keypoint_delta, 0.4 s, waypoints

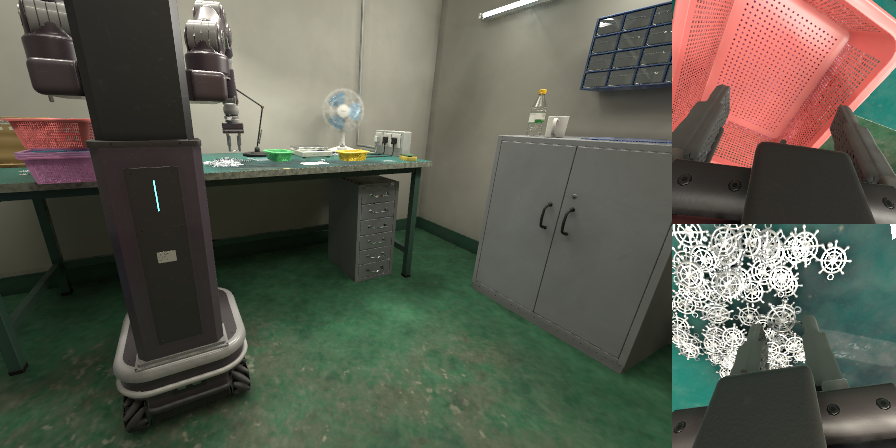R -492 144 1532, 1 100 0, 93 -1 36, 34. L -918 -51 1143, 0 100 0, 79 0 61, 94. Base. Camera 963, 1 32 95, 100 -2 0

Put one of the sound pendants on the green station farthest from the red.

R399501460525500478475501521 L499500499500500501500501501 B500500500
